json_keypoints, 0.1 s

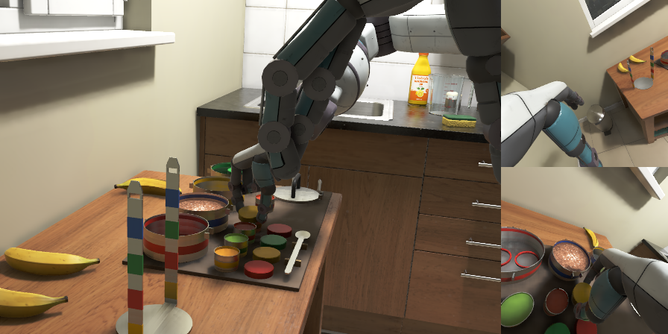R 658 -237 55, 1 -1 -100, 73 -68 1, 28, tips 22 24 153, 22 90 154, 9 55 79. L 502 499 364, 0 0 -100, -100 0 0, 119, tips 22 14 152, 30 -130 154, 6 -130 154. Base. Camera 564 862 447, 9 -96 -26, -99 -10 5
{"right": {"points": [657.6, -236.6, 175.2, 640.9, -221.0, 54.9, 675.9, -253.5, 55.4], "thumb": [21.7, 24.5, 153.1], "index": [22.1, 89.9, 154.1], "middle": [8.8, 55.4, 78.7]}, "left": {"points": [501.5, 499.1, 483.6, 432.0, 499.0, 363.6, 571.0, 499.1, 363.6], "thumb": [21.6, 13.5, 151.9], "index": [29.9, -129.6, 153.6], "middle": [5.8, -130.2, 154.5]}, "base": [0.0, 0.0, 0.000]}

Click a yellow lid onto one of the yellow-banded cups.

{"right": {"points": [657.9, -237.5, 172.6, 646.1, -226.7, 52.5, 670.1, -249.1, 52.7], "thumb": [23.2, 41.2, 150.2], "index": [23.8, 76.2, 152.1], "middle": [8.9, 55.5, 78.7]}, "left": {"points": [502.2, 498.9, 483.5, 432.6, 498.8, 363.6, 571.6, 498.9, 363.4]}}
